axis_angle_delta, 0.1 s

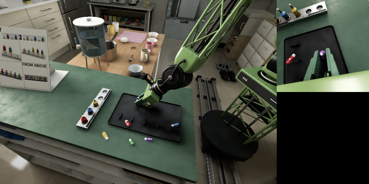R 924 16 22, 54 -30 -79, -49 -87 0, 19. Base. Camera 1033 429 497, -19 -70 -69, -97 23 4

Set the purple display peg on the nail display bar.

position: 0.1 0.0 0.7; gripper: 0.0
base: 0.0 0.0 0.0
